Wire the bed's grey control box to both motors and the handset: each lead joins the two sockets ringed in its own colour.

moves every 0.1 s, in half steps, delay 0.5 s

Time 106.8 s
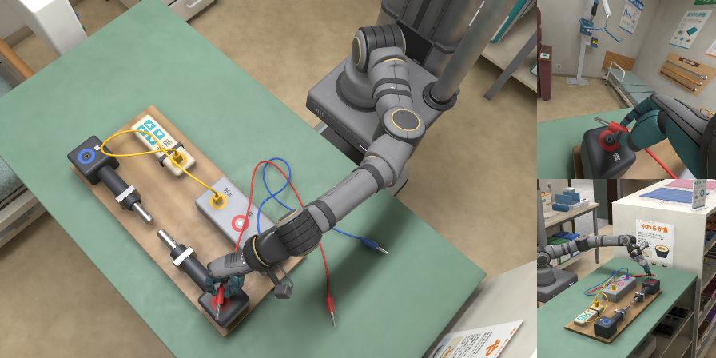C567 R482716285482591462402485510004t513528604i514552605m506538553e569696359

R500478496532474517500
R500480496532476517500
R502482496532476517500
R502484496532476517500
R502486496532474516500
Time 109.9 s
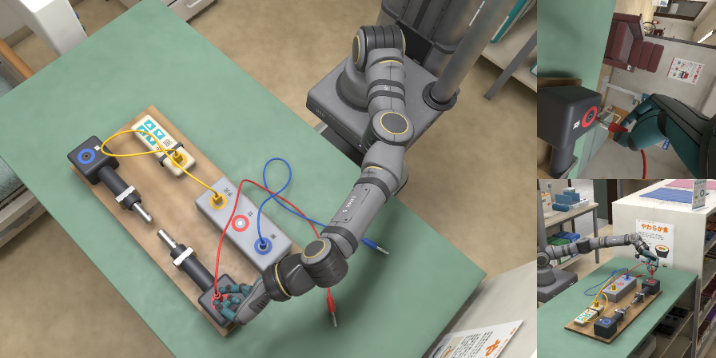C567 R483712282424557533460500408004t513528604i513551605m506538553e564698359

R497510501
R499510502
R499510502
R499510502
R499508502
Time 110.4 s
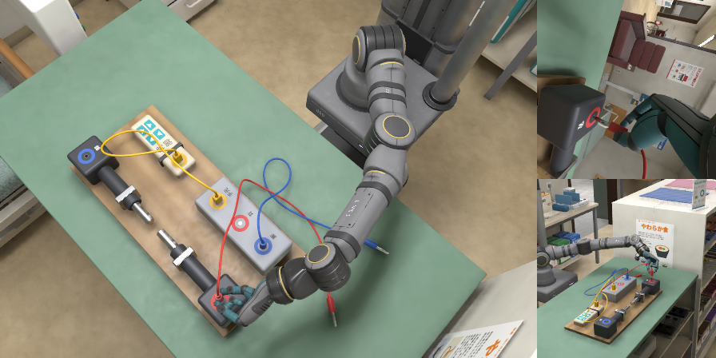C567 R483714282421551535461501408004t513528604i513551605m506538553e566701358

hold
R499502502
hold
hold
R497500501t501510497i502489496
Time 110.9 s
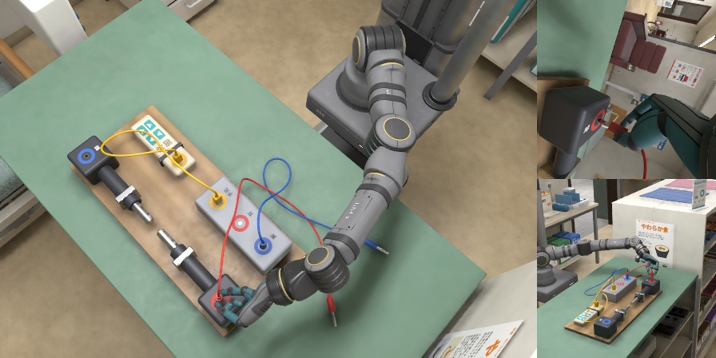C567 R483717282421551535461501408004t513528604i513551605m506538553e566702358

Rt501513496i502487495
R496504503
R496508503t501513496
R498512504t501515495i502486495m500500499
R499514502t502518493i503483493
R499516502t503520492i504480491
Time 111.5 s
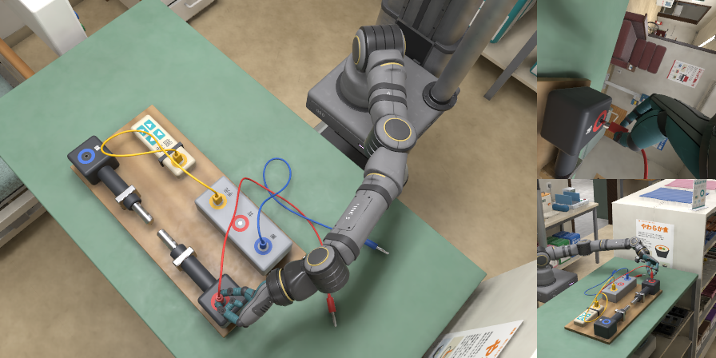C567 R483717282421551535461501408003t513529604i513551605m506538553e566702358

R496516503t503523490i504477489
R498516504t504525488i505475487
R498518504t505527486i506473485
R496520503t505527487
R496522503
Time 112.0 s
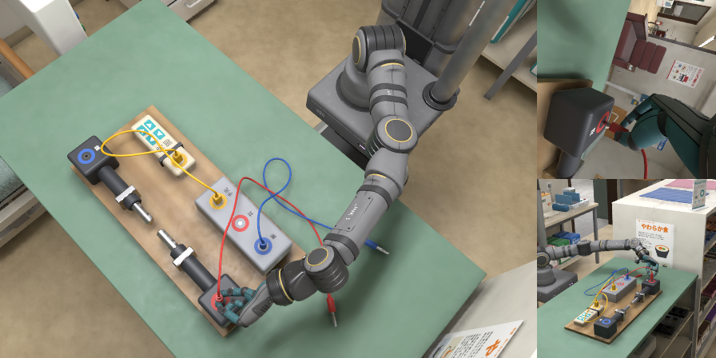C567 R483719282421551534461501408002t512530604i513550605m506538552e567703358

R496526503t506526487i506472485
R494526504
R490520506t505522488i505476487
R487516509t503519490i504479489
Rt503518491m500500501
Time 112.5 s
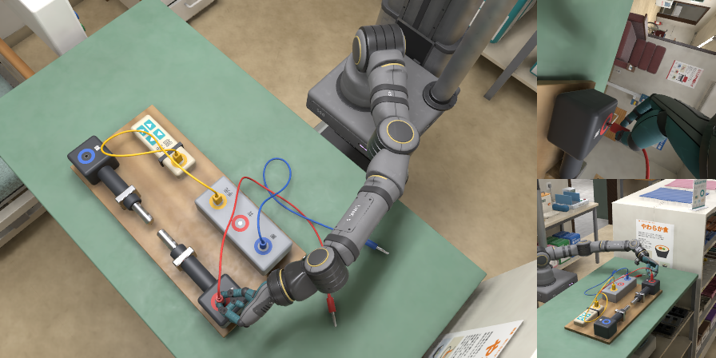C567 R483721282421550534461500408001t511531603i513550605m506538552e568704358

Rt501494503i499506503m499499510
Rt501497503i499504503
Rt501494503i499504503
Ri499499501
Rt499504499i500497499
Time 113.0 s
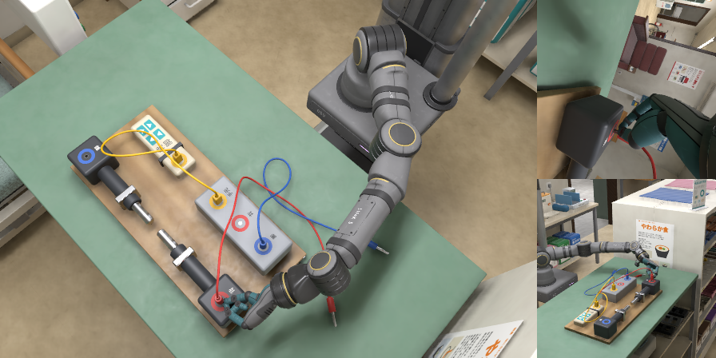C567 R485724281421551534461501408000t512538601i515544602m506538552e569705358

R494498504t500509497i501495498m500500499
R496498505t500510497i501495498m500500498
R496500505t500507498
R496502503
Rt500507498i501494498m500500499
Rt500508497i501493497m500500498
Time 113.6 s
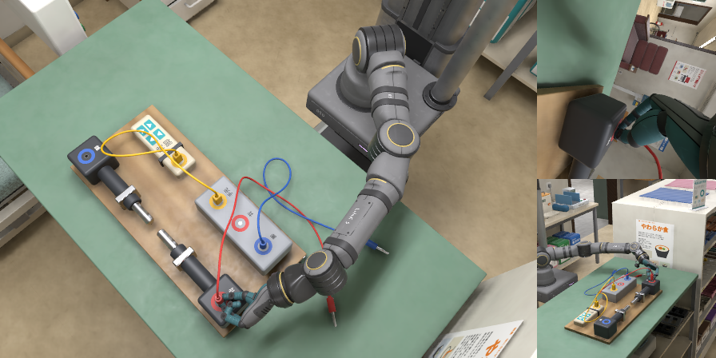C567 R484725282421551534461502408000t513532605i514546605m505537562e569706358

Rt500509497i501492497
Rt500510496i501491496
R496502505t500511496i501490496
hold
Rt501513495i502488495m500500498
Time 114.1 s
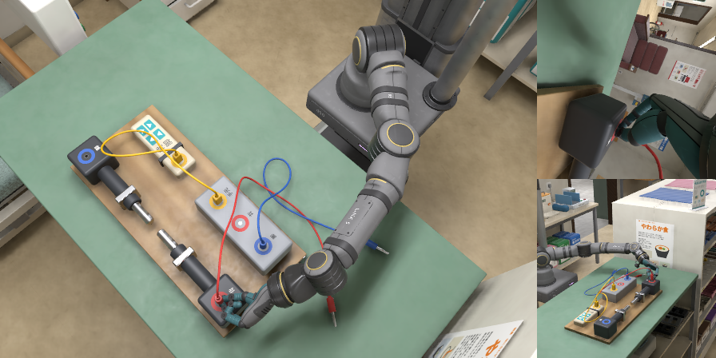C567 R484725282421551534461501408000t514535604i514545605m505537560e569706358

hold
Rt501514494i503486494
R496502503t501515493i503485493
R496506503t501515493i503484493
R497510501t500516493i501483492m501500499
R496506503t502517492i504482491
hold
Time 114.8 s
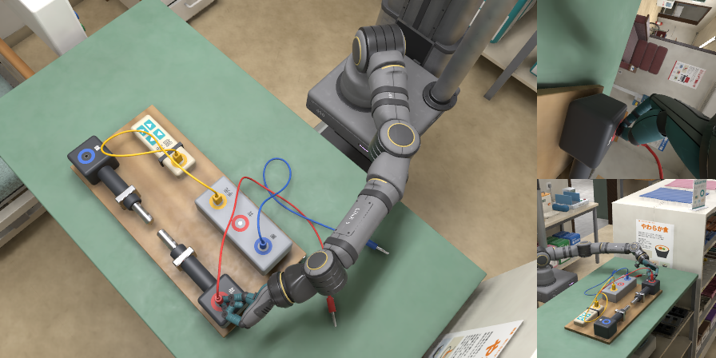C567 R484725282421551534461501408000t514536604i514545605m505537557e569706358

Rt502518491i504480490m500500499
Rt502519490i504479489
Rt502520489m500501499
Rt502521489i504478488
Rt502521488i505477487m500500499
R497508501t502522488i505476486
R499510502t502523487i505475485m500500499
R499512502t503523487i506474485m500500499
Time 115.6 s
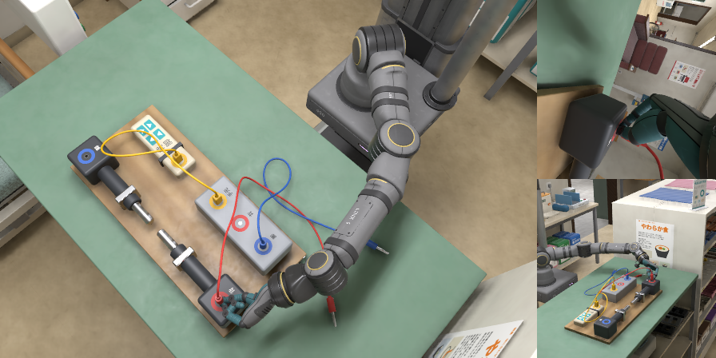C567 R484725282421551534461501408000t514538603i514545605m506538555e569706358

Rt503524486i506474484
Rm500500499
R497512501
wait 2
R497506501
R497500501
R497496501
R497494501
Rt502521489i505476487
Rt501514493i503483492m500501499
Rt501515493
R498496504t501518491i504480489
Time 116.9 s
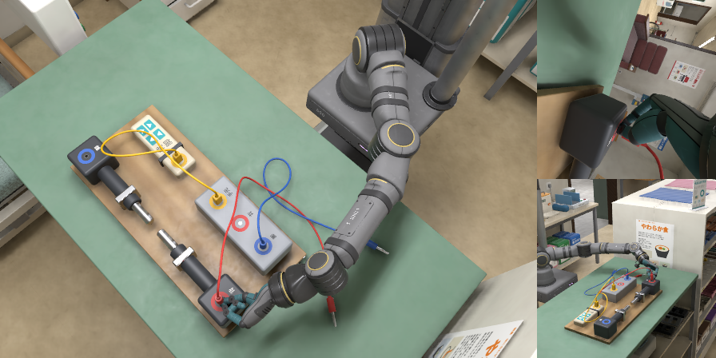C567 R484725282421550534461501408000t514539603i514545605m506538553e569706358

Rt502521489i504477487
Rt502523487i505475485
Rt502524486i505474485m500499500
Rt501515492i504482491m500500502
Rt499498499i501499498m500499505
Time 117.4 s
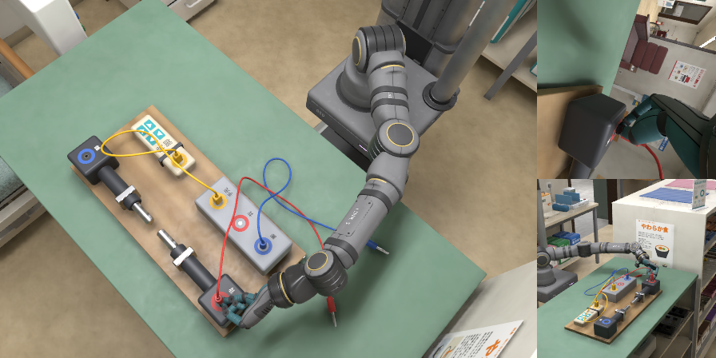C567 R484725282421551535461501408000t515538603i515545605m506538552e569706358

Rt498485501i499511500m499499506
Rt498484502i499512501m499499507
Ri498511502
R500498500i499507501m500499503
Ri500502500m500500502
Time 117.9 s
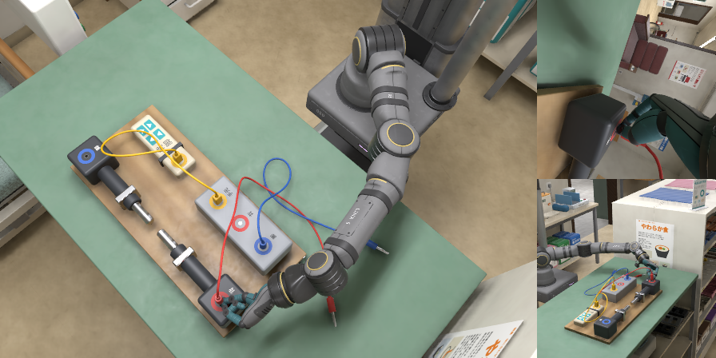C567 R484725282421551535461502408000t515538603i514545605m506538553e569706358

hold
Ri500499500
hold
hold
hold
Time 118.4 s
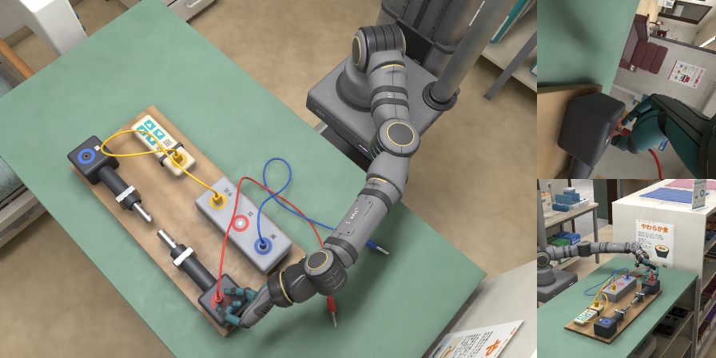C567 R484725282421551535461501408013t513522605i513557606m505536561e569705358

hold
hold
R499494502
R497490501
R496484503
R495482502
R495482502
R495484502
R495488502
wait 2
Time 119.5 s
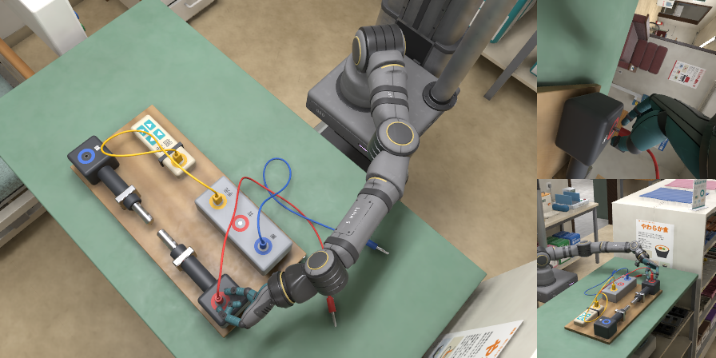C567 R484723282421551535461501408013t513521605i513557606m505537562e569705358

hold
R496496503t500504500i500497500
R494494504t500506500i500494500
R492494503t500506500i500494500
Rt500506500i500494500
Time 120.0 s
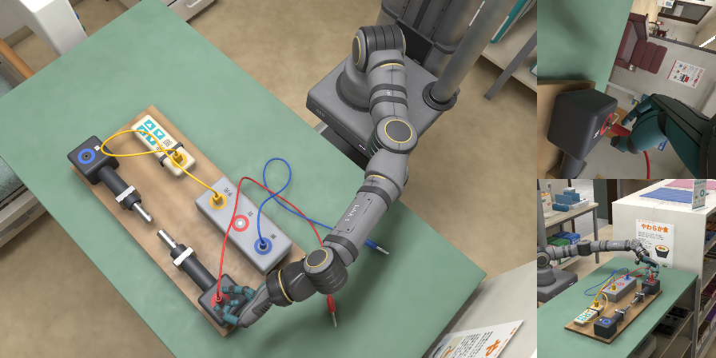C567 R483720282421551535461502408013t513521605i513557606m505537562e567703358

Rt500506500i500499500
Rt500505498i501494498
Rt501513495i502486495m500500498
Rt502520492i504479491m500500497
Rt502521491i504478490
Rt502521491m500500497
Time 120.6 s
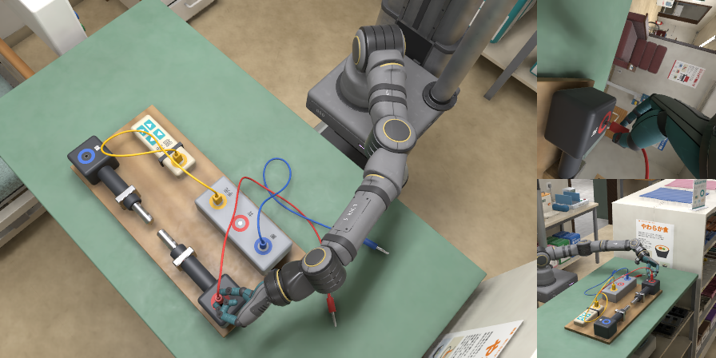C567 R482720282421551535461501408005t513527605i513552606m505537562e567703358

hold
R499498502m500500497
hold
hold
Rt502526488i504473486m500500498
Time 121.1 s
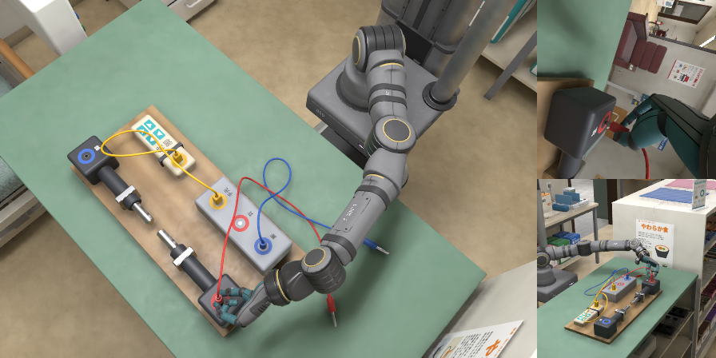C567 R482720282421551535461501408003t513529604i513550605m505537560e567703358

R499500502t503527487i505472485m500500498
R499504502t503528487m500500498
R499508502m500500498
R499512502
R498516504e505516498
R498520504
R498522504
R496524503
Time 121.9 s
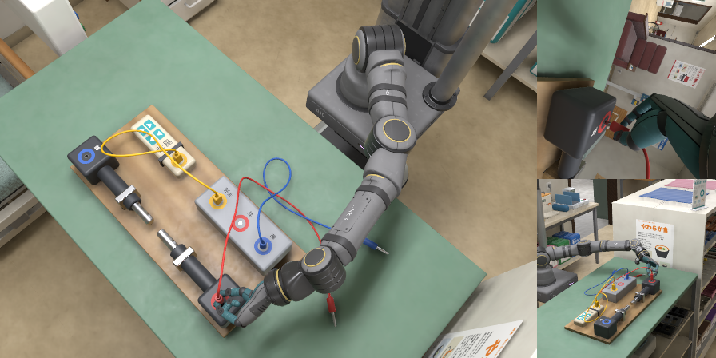C567 R482720282421551535461501408002t513529604i513550605m505537555e567703358

R496526503
R496524503
R498520504
hold
hold
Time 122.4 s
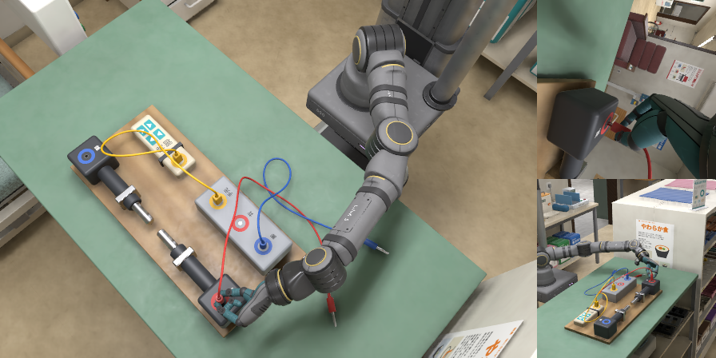C567 R483721282421550534461500408002t511530604i513551605m505537553e568705358

hold
R496506503
R496498503t507526487m500501499
R496494503
R496492503
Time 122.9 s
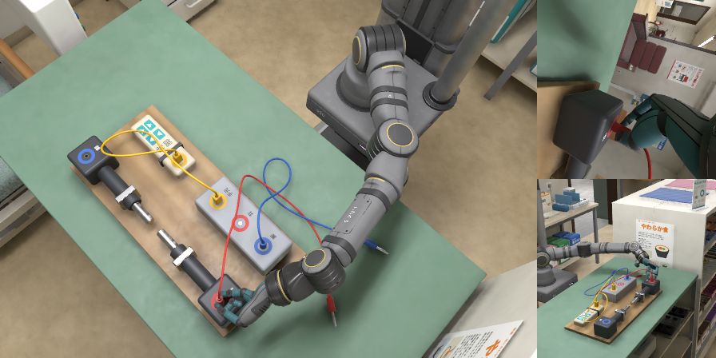C567 R483723282421550534461500408001t511530604i513551605m505537553e568706358

R498492504
hold
hold
R499496502t502521491i504477490
R499498502t500507498i501492498
Rt500499500i499500500
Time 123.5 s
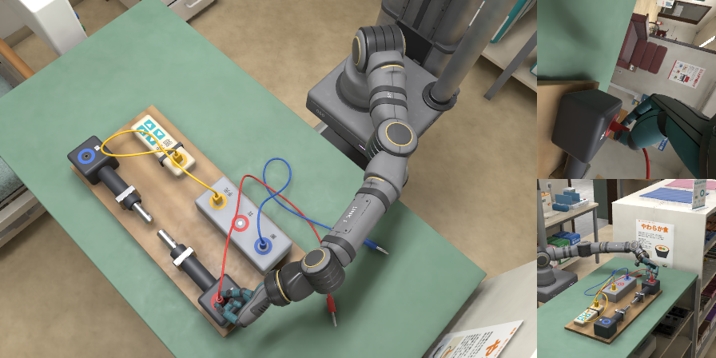C567 R482723282421551534461501408002t514530604i513551605m505538553e568705358

R499500502t500499500i499501500
Rt500498500i500501500
Ri500502499
Rt500494500i500505499m500500501
Rt499493500i500507499m500500502
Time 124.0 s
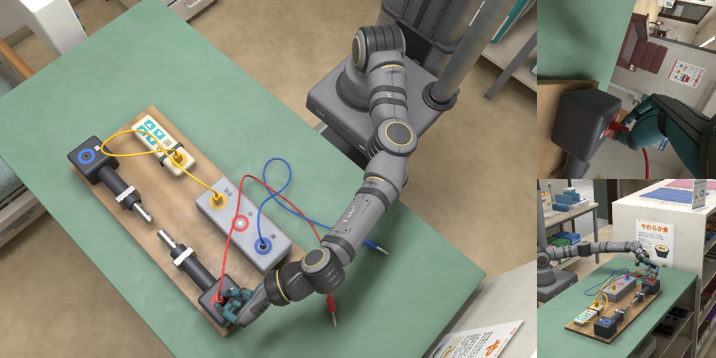C567 R482722282421551535461502408003t514529604i513552606m505538553e568705358

R499500502i500504500m500500504
Rt499497500m500500505
Rm500500505
R501496503m500499503
R512482499m500500502
R529464496498500499500m500500502
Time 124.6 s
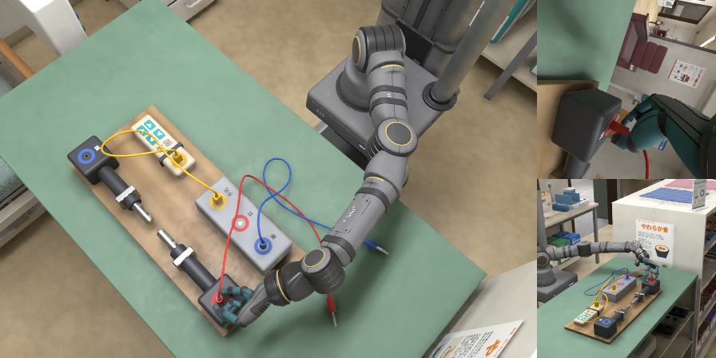C567 R482722282421551535461501408012t514523604i513557605m505538553e568705358

R548448497493498492500
R563444504487496481500
R569446513481494471500m500500501
R572456521477492465500
R571466528476492462500e570438529
